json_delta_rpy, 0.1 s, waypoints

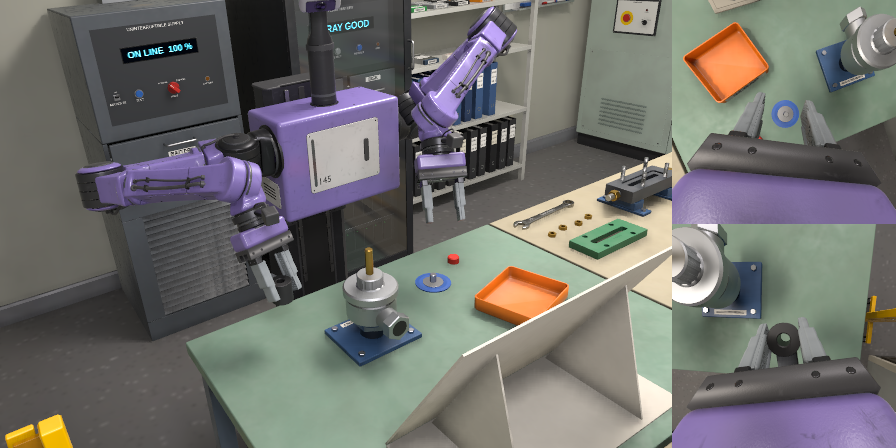R 433 -336 114, 46 10 -88, 20 -98 0, 40. L 464 18 162, 46 -26 -85, -50 -87 0, 52. Camera 1247 -691 666, -78 45 -44, 53 85 -7

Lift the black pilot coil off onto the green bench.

{"right": {"position": {"x": -3.8, "y": -6.9, "z": -74.2}, "rotation": {"roll": -0.1, "pitch": 0.2, "yaw": -14.2}, "grip": 0.31}, "left": {"position": {"x": -0.6, "y": 0.6, "z": -0.3}}}
